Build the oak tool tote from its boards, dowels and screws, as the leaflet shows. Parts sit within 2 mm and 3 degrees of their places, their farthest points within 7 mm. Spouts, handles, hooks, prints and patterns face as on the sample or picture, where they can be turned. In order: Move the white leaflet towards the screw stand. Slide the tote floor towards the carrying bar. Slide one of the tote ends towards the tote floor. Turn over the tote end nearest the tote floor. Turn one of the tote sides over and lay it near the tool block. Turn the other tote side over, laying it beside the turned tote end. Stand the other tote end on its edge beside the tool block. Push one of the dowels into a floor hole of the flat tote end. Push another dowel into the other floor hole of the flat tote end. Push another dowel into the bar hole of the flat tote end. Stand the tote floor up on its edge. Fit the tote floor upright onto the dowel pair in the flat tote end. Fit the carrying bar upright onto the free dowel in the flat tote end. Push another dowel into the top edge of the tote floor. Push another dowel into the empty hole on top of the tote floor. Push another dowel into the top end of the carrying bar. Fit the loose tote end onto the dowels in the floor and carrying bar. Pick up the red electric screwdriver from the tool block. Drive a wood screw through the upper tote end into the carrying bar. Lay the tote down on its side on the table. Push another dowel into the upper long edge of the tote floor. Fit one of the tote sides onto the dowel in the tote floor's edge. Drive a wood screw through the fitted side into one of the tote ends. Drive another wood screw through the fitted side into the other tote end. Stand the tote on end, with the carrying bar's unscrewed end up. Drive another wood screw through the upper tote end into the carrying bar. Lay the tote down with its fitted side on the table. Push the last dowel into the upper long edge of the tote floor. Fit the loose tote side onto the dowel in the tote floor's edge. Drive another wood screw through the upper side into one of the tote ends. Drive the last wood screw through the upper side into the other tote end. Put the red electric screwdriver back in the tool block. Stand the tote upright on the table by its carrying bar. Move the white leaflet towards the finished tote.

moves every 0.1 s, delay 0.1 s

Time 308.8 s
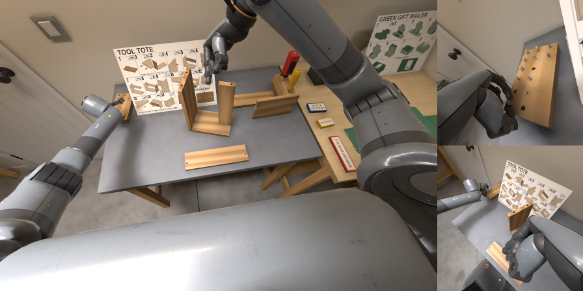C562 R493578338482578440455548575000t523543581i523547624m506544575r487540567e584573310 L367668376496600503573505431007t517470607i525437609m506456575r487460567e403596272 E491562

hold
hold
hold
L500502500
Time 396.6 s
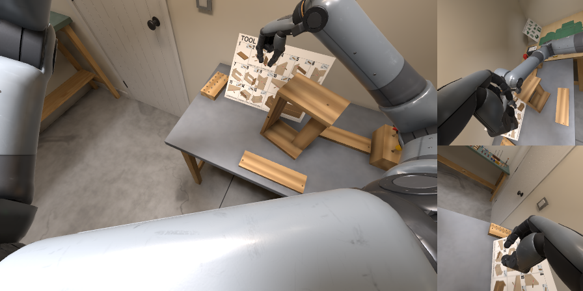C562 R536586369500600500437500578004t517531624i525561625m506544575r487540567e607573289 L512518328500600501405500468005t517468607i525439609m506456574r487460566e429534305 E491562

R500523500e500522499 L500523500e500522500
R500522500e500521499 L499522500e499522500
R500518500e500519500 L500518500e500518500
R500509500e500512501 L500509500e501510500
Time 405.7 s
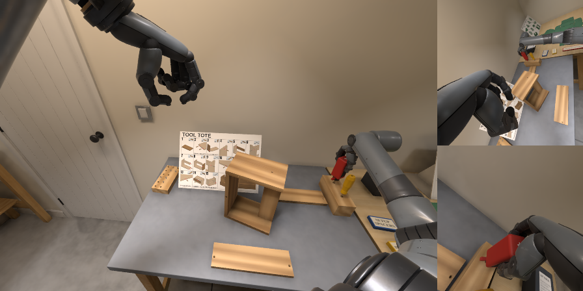C534 R640626394507600499515500599045t517514624i526575625m506577625r487540566e604590287 L479529322500600501422500438005t517468607i525439609m506456574r487460566e408544272 E471534

Rt500504500i500500499
Rt500506499i500497499m500496499
Rt502523496i499488498m500487497r500500498
Rt504537488i498479495m500480494r500500497
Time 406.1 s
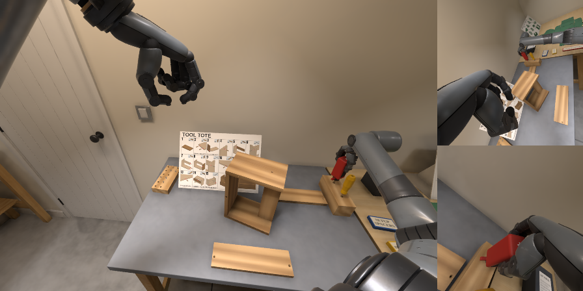C534 R640626394507600499515500599042t517517624i526574624m506577625r487540566e604590287 L479529322500600501422500438005t517468607i525439609m506456574r487460566e408544272 E471534

Rt505542484i498476493m500478492
Rt505543483i498475493m500478492r500500497
Ri498474492m500478492r500500497
hold
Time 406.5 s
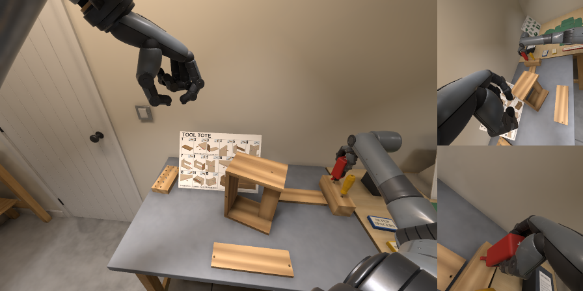C534 R640626394507600500515500599037t516520623i526573624m506575624r487541563e604590287 L479529322500600501422500438005t517468607i525439609m506456574r487460566e408544272 E471534

Rr500500497
hold
R499498499
R499490499t508541483r500501497
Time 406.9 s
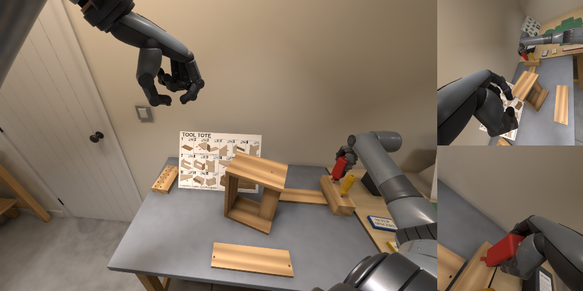C534 R640626394507600500515499599037t514521623i526573624m506575624r487541559e604590287 L479529322500600501422500438005t517468607i525439609m506456574r487460566e408544272 E471534

R499479500
R499470500
R499467499
R499467499
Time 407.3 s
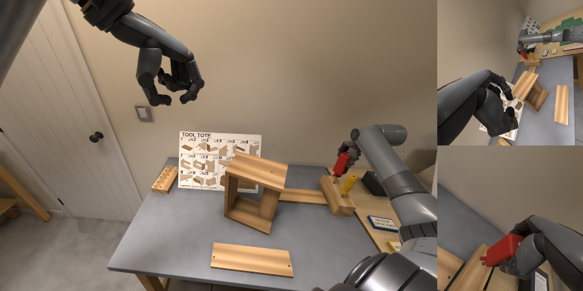C534 R640619394506600499515500599037t516520623i526573624m506575624r487542557e604588287 L479529322500600500422500438005t517468607i525439609m506456574r487460566e408544271 E471534

R499470499
R499475500
R500479500
R500487500
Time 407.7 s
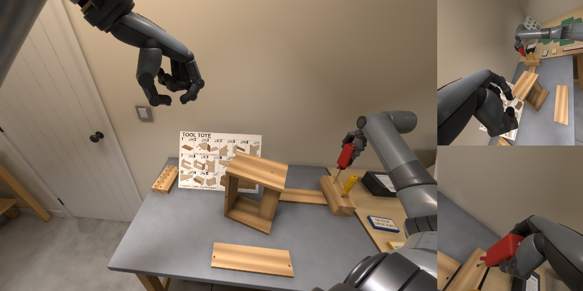C534 R640607394507600499515500599037t516520623i526573624m506574624r487542557e606584289 L479529322500600500422500438005t517468607i525439609m506456574r487460566e408544272 E471534

hold
R499498499
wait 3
R500498499
R500498498
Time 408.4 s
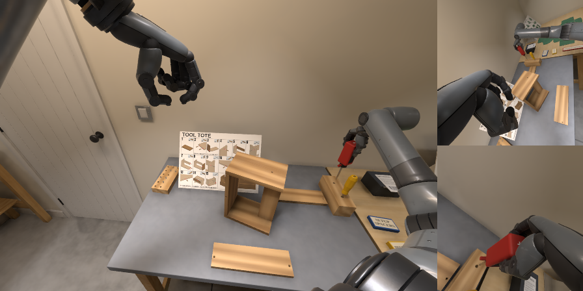C534 R640605394507600499515500599037t516520623i526573624m506574624r487542557e606582289 L479529322500600500422500438005t517468607i525439609m506456574r487460566e408544271 E471534

hold
hold
hold
R487489500500499500500
R473479501500498500500
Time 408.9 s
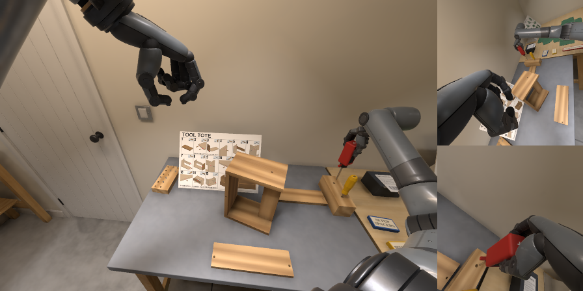C534 R640605393507600499515500599037t516520623i526573624m506574624r487542557e606582289 L479529322500600500422500438005t517468607i525439609m506456574r487460566e408544272 E471534

R462471501500497500500t507542483r500501500
R456468501500496500500e502493501
R454466501500496501500
R454466502500496501500
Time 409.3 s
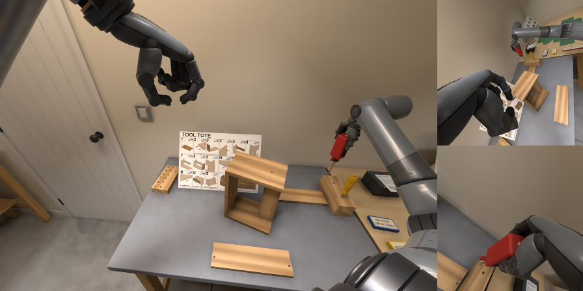C534 R626595394507600500511500599037t517520623i526573624m506574624r486543557e607581289 L479529322500600500422500438005t517468607i525439609m506456574r487460566e408544272 E471534

R455467502500496501500
R455467502500496501500
R454467502500496501500
R454467502500496500500
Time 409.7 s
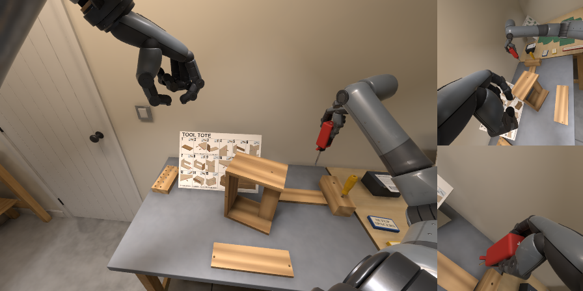C534 R607581395506600500505500600037t518520623i526573624m506574624r486543557e606577292 L479529322500600500422500438005t517468607i525439609m506456574r487460566e408544272 E471534

R452471502500496500500
R450476502500496501500e496480512
R448484502500495501500e496482510
R447490502500495501500
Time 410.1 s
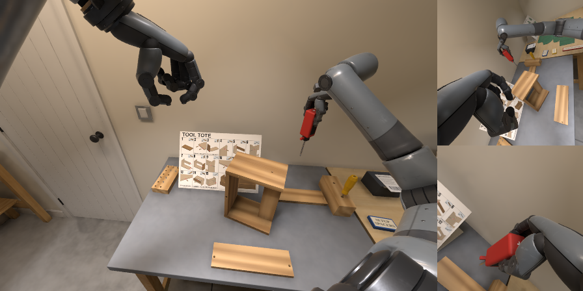C534 R586569396506600500499500600037t518520623i526573624m506574624r486543557e604569298 L479529322500600501422500438005t517468607i525439609m506456574r487460566e408544272 E471534

R445495502500495501500
R445498503500495501500
R444499503500495501500
R444498502501496501500
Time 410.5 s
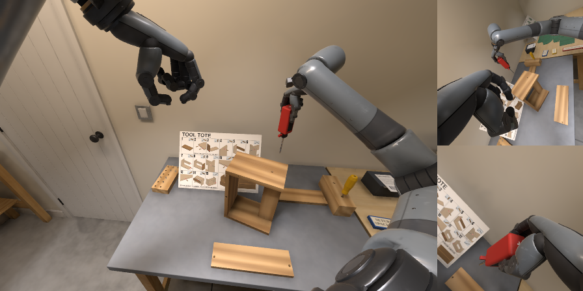C534 R563567398506600500492501600037t518520623i526573624m506574624r486543557e601562304 L479528322500600501422500438005t517468607i525439609m506456574r487460566e408544272 E471534

R444498502501496501500
R444499503500495501500
R444499504500495501500
R444499503500495501500
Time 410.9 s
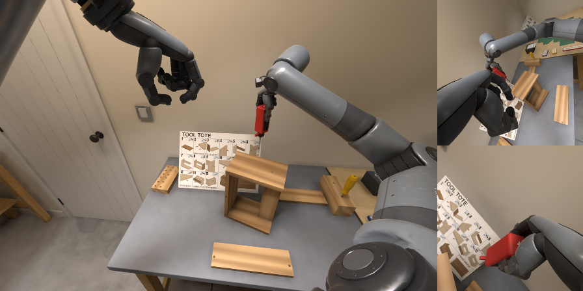C534 R539567399505600500485501599037t518520623i526573624m506574624r486543557e594559313 L479528322500600501422500438005t517468607i525439609m506456574r487460566e408544272 E471534

R444499503500495501500
R444498502501495501500
R444498502501495501500
R445498502500495501500
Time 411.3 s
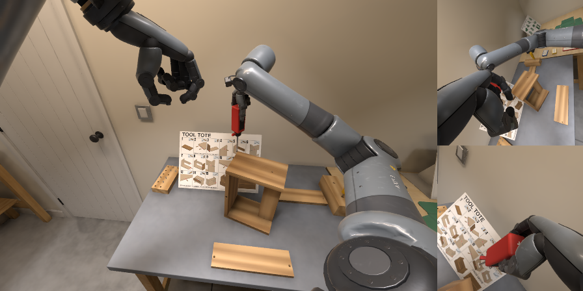C534 R516567400505600501478501598037t518520623i526573624m506574624r486543557e579562323 L479528322500600500422500438005t517468607i525439609m506456574r487460566e408544271 E471534

R446499502500495501500
R445501502500495501500
R446507502500495501500
R448513502501495501500
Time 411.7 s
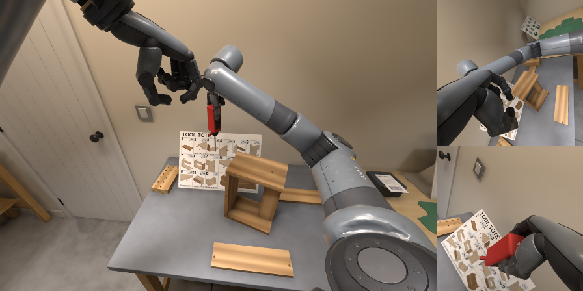C534 R492567402504600500471501596037t518520623i526573624m506574624r486543557e562563331 L479528322500600501422500438005t517468607i525439609m506456574r487460566e408544272 E471534

R451522502501496501500t504542483
R454529502500496501500
R458533502500496501500
R459535502501496501500
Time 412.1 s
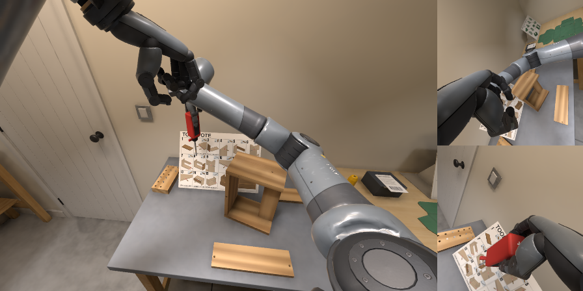C534 R470576403503600500465501594037t517520623i526573624m506574624r486543557e547566334 L479528322500600501422500438005t517468607i525439609m506456574r487460566e408544272 E471534

R459536501501497501500e474509498
R459536501500497501500
R459534502500496500500
R459535502501496500500
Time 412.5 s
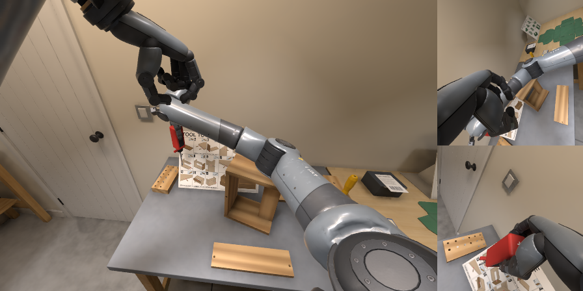C534 R452592404503600501460501592037t516520623i526573624m506574624r486543557e534569333 L479528322500600500422500438005t517468607i525439609m506456574r487460566e408544271 E471534

R460535502501497501500
R462534502500497501500
R468527501500497501500
R476520501
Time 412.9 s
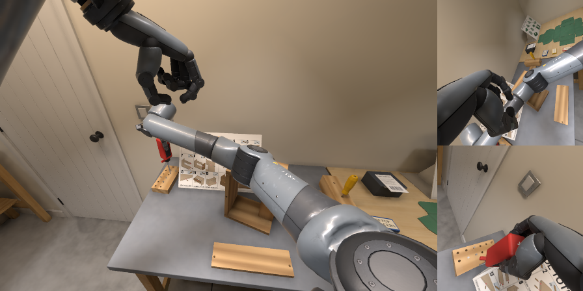C534 R435607405503600501455501589037t516520623i526573624m506574624r486543557e517571329 L479528322500600500422500438005t517468607i525439609m506456574r487460566e408544271 E471534

R488510501501499501500
hold
hold
hold
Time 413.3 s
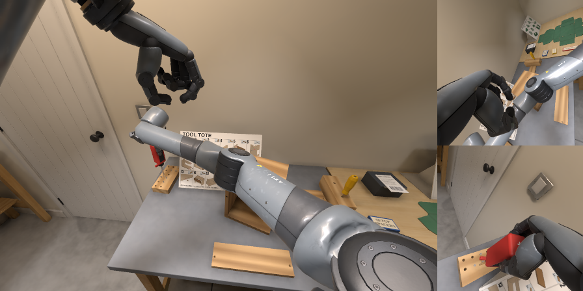C534 R428612405503600501453500588037t516520623i526573624m506574624r486543557e509571325 L479528322500600501422500438005t517468607i525439609m506456574r487460566e409544272 E471534

R501499500
hold
R497501498
R492504495499500500500
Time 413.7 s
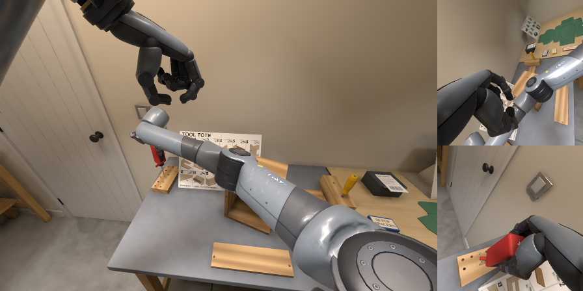C534 R428613406502600501453500588037t516520623i526573624m506574624r486543557e509571325 L479528322500600500422500438005t517468607i525439609m506456574r487460566e408544271 E471534

R492504494
R496501496499500500500
R499499499
hold
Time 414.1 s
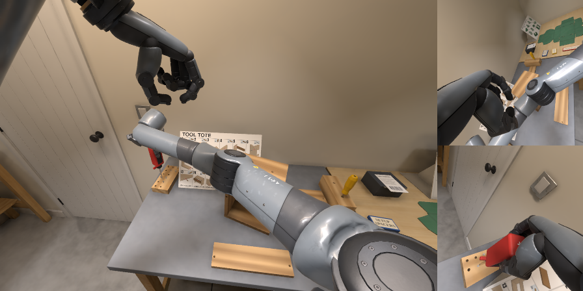C534 R426614404502600500453501588037t516520623i526573624m506574624r486543557e506571324 L479528322500600500422500438005t517468607i525439609m506456574r487460566e409544272 E471534

hold
hold
R501502499
R501505499
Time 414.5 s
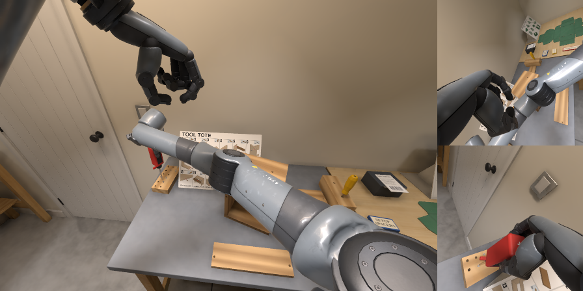C534 R426614404502600500453501588037t516520623i526573624m506574624r486543557e505570323 L479528322500600500422500438005t517468607i525439609m506456574r487460566e408544272 E471534

R501506500
R501505500t507542483
R501505499
R500504499
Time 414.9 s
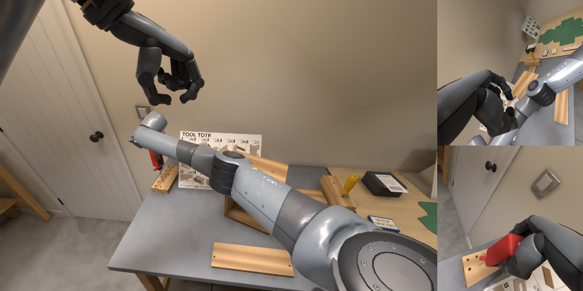C534 R426617404502600500453501588037t517520623i526573624m506574624r486543557e505571323 L479528322500600500422500438005t517468607i525439609m506456574r487460566e408544272 E471534

hold
R500504500
hold
R500503500
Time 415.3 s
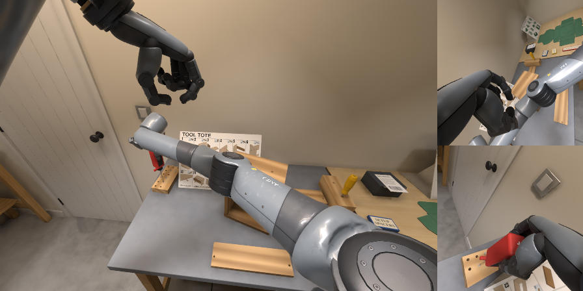C534 R426618404502600500453501588037t518520623i526573624m506574624r486543557e505572323 L479528322500600501422500438005t517468607i525439609m506456574r487460566e408544272 E471534

hold
hold
hold
hold
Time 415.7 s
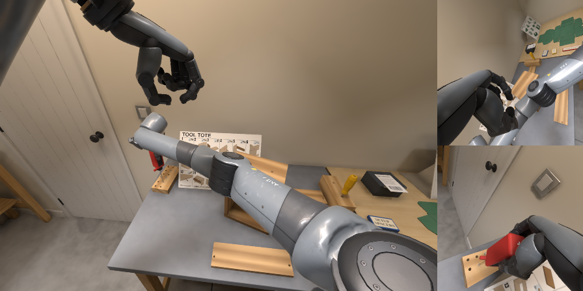C534 R426618404502600500453501588037t518520623i526573624m506574624r486543557e505572323 L479528322500600501422500438005t517468607i525439609m506456574r487460566e408544272 E471534

hold
hold
hold
R501499500
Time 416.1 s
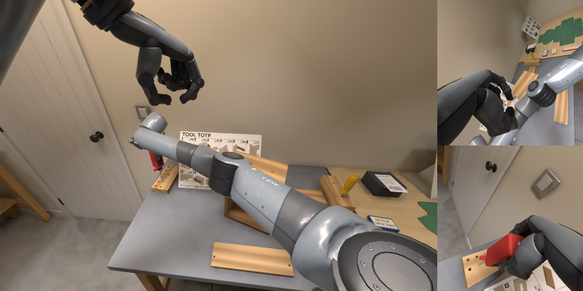C534 R426618404502600500453501588037t518520623i526573624m506574624r486543557e505572323 L479528322500600501422500438005t517468607i525439609m506456574r487460566e408544272 E471534

R501494500
R500489500
R500484499t504542483
R500483499
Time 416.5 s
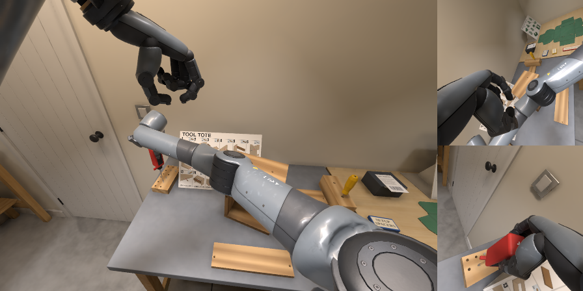C534 R426615404502600500453501588037t518520623i526573624m506574624r486543557e505571323 L479528322500600500422500438005t517468607i525439609m506456574r487460566e409544271 E471534

R500484499
R500485499
R500485500
R500490500
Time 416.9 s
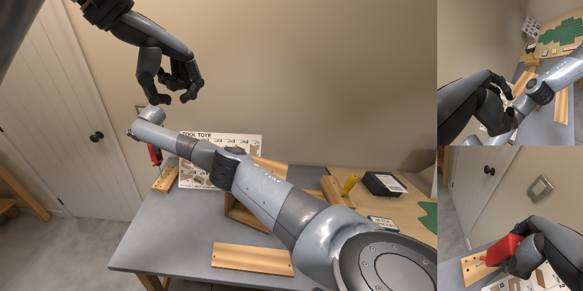C534 R426609404502600500453501589037t516520623i526573624m506574624r486543557e506569324 L479528322500600501422500438005t517468607i525439609m506456574r487460566e408544272 E471534

hold
hold
hold
R500493499
R500488499
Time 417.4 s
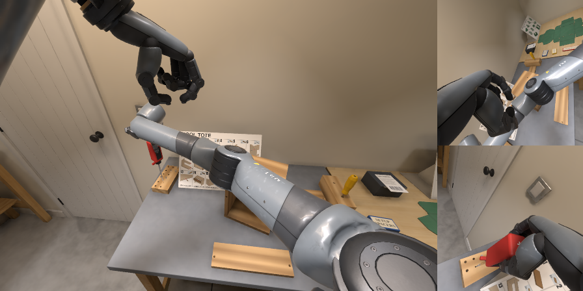C534 R426608404502600500453501588037t516520623i526573624m506574624r486543557e506568324 L479528322500600500422500438005t517468607i525439609m506456574r487460566e408544272 E471534

R500489499
hold
hold
hold
R500497500 L500498499
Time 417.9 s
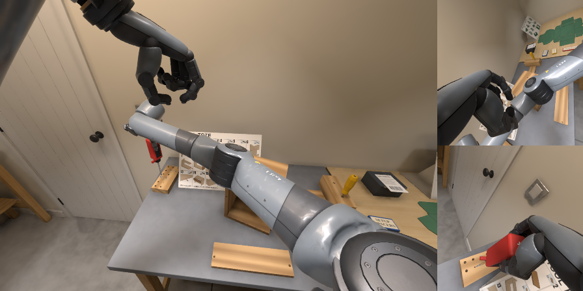C534 R426605404502600500453501588037t516520623i526573624m506574624r486543557e506567324 L479528322500600500422500438005t517468607i525439609m506456574r487460566e408544272 E471534

R500492500e500490501 L500493499e500493500
R500484499e501482501 L500486499e500486500
R501477499e501477501 L501479499e500480500
R501474498e500476500 L501475498e501476500
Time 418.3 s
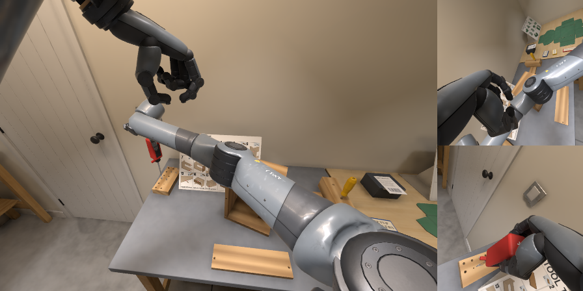C534 R426605404502600500453501588037t516520623i526573624m506574624r486543557e506567324 L479528322500600500422500438005t517468607i525439609m506456574r487460566e409545271 E471534

R501469499e499474500 L501470498e502472500
R501471499e499474500 L500472499e501473500
R501474499e500475500 L500475499e500475500
R500477499e500477500 L500478499e500477500
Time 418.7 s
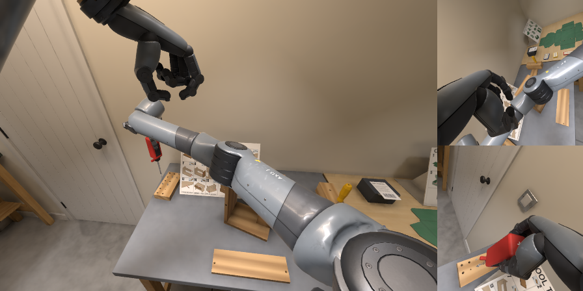C534 R426603404502600500453501588037t516520623i526573624m506574624r486543557e506567325 L479527322500600500422500438005t517468607i525439609m506456574r487460566e409544272 E471534

R500476500e499476500 L501477499e500478500
R501476499e499476500 L501477499e500477500
R501476499e500477500 L501478499e500478500
R501477499e500477500 L500479499e499479500
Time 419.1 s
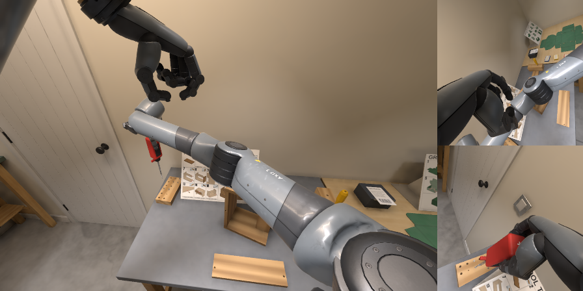C534 R426604404502600500453502588037t516520623i526573624m506574624r486543557e506567325 L479527322500600500422500438005t517468607i525439609m506456574r487460566e409544272 E471534

R500481499e499478500 L500482499e498481500
R500487499e499484500 L500488499e498487499
Re500495500
hold
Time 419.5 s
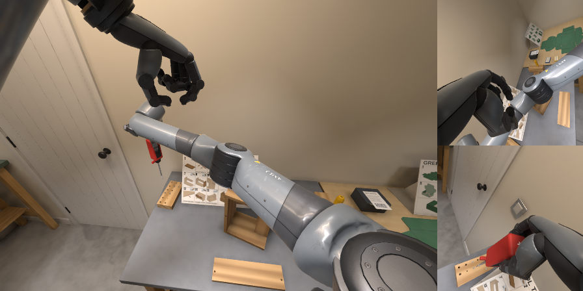C534 R426606404502600500454502589037t516520623i526573624m506574624r486543557e506567325 L479529322500600501422500438005t517468607i525439609m506456574r487460566e408545272 E471534

hold
Rt507542483
hold
R501494499
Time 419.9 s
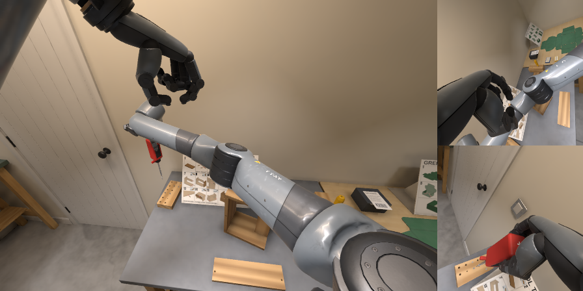C534 R426605404502600500453501588037t517520623i526573624m506574624r486543557e506567324 L479529322500600500422500438005t517468607i525439609m506456574r487460566e409544271 E471534

R500481499
R501468499501499499500
R509462500502498497500
R519463500503496496500
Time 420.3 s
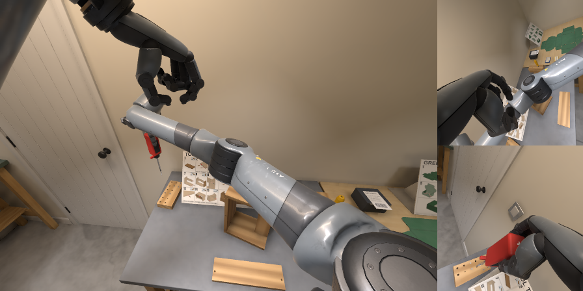C534 R426597404504600501453501588037t518520623i526573624m506574624r486543557e506564325 L479529322500600500422500438005t517468607i525439609m506456574r487460566e409544272 E471534

R529468500505495494500e533495515
R536474500507494493500
R539476500507493492500
R538475500506492492500
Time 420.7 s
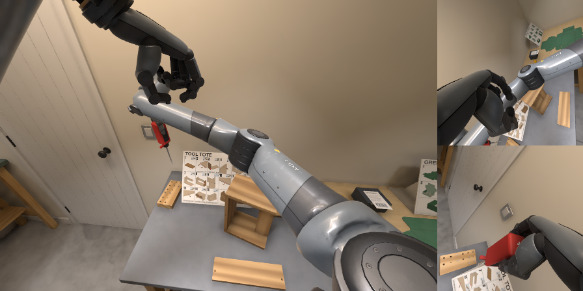C534 R439583405512599510446498584037t518520623i526573624m506574624r486543557e518561331 L479528322500600501422500438005t517468607i525439609m506456574r487460566e409544272 E471534

R537477498506492492500
R537478497506493492500t504542483
R539481494505493494500
R540485490503492496500
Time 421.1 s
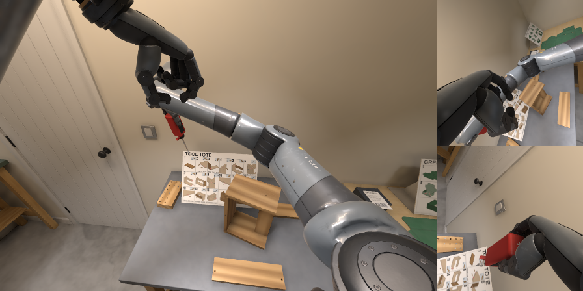C534 R456574405521595521437497577037t518520623i526573624m506574624r486543557e533560334 L479528322500600500422500438005t517468607i525439609m506456574r487460566e409544272 E471534

R542491486500492498500
R542495482497492499500
R541499479496492500500e547502492
R538501478496492501500 L500499499
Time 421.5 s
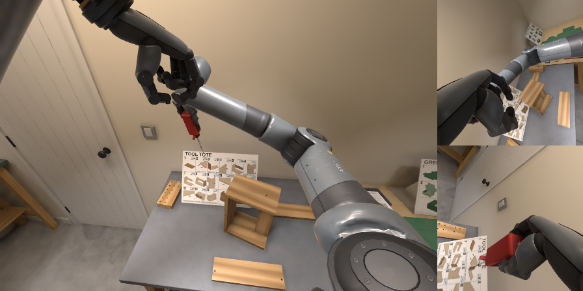C534 R473571398521595524428499569037t517520623i526573624m506574624r486543557e552562333 L479528322500600500422500438005t517468607i525439609m506456574r487460566e408544272 E471534

R537501477495492502500
R538502477494493502500
R539501477495493502500
R539502477495492502500
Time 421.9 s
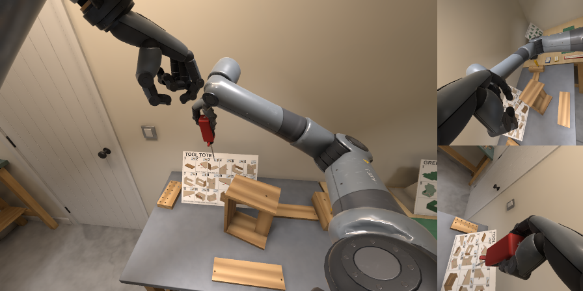C534 R489573389516597520420501560037t517520623i526573624m506574624r486543557e571563328 L479528322500600500422500438005t517468607i525439609m506456574r487460566e409544272 E471534

R539502478495492502500
R540501478494493502500
R539501478494493502500
R538501478495492502500
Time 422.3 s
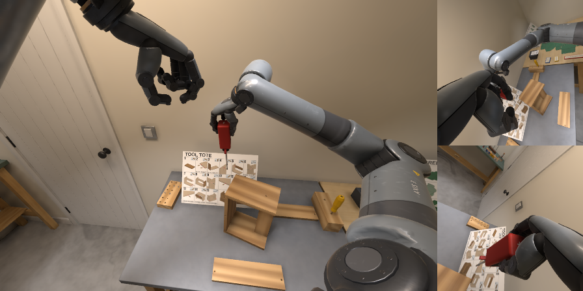C534 R506574380511598515414502551037t517520623i526573624m506574624r486543557e589561317 L479528322500600500422500438005t517468607i525439609m506456574r487460566e408544272 E471534

R538501477495492502500
R537501477495493502500
R538502478495493502500
R539502479495492502500
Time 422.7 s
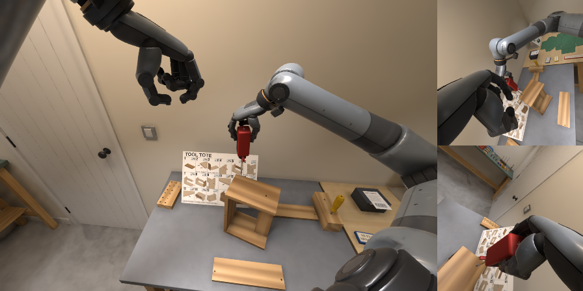C534 R522575370507599510408502540037t517520623i526573624m506574624r486543557e602558303 L479528322500600501422500438005t517468607i525439609m506456574r487460566e408544272 E471534

R540502479494493502500
R539502480494493501500
R534502482495494501500
R526501485496495501500
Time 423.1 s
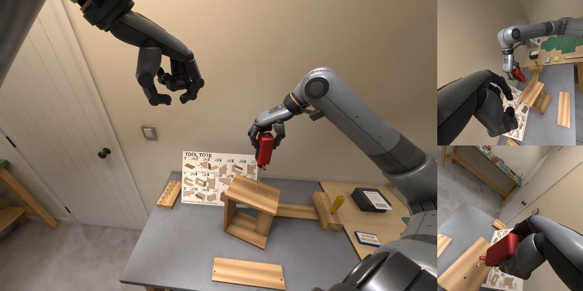C534 R538577361504600504404502529037t517520623i526573624m506574624r486543557e606572294 L479528322500600500422500438005t517468607i525439609m506456574r487460566e408544272 E471534

R514500491
R505499497
hold
hold
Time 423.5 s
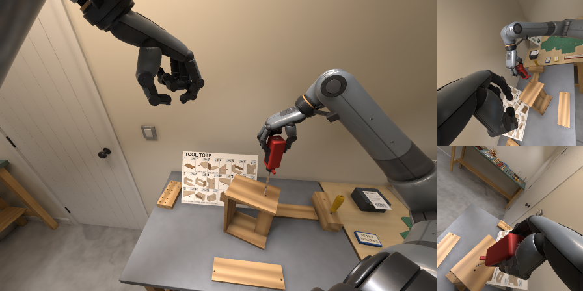C534 R543577358503600502403502526037t517520623i526573624m506574624r486543557e607576292 L479528322500600501422500438005t517468607i525439609m506456574r487460566e408544272 E471534

hold
R501499499
R506503500
R511507501501500501500
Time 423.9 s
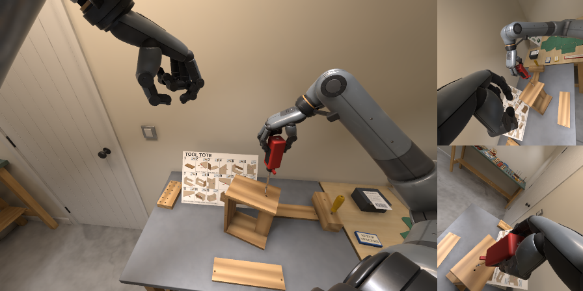C534 R544577358503600502404502526037t517520623i526573624m506574624r486543557e607576291 L479528322500600500422500438005t517468607i525439609m506456574r487460566e408544272 E471534

R508505500
R503501500
hold
hold
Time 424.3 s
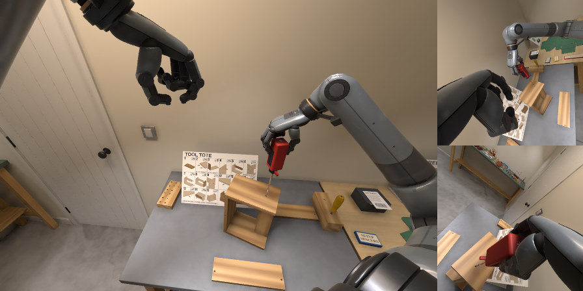C534 R546579359502600503403501526037t517520623i526573624m506574624r486543557e607579290 L479528322500600501422500438005t517468607i525439609m506456574r487460566e408544272 E471534

hold
hold
R500501499
R500503499
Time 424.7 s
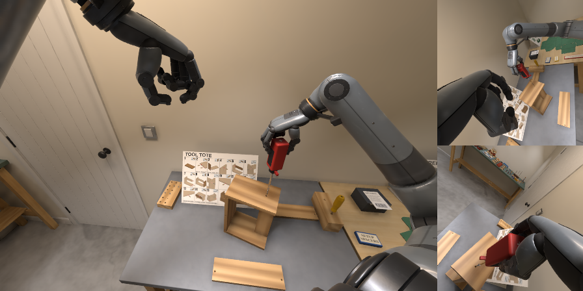C534 R546579359502600503403501526037t517520623i526573624m506574624r486543557e607579290 L479528322500600501422500438005t517468607i525439609m506456574r487460566e408544272 E471534

R499505499
R499505500
R499504500
R500503499
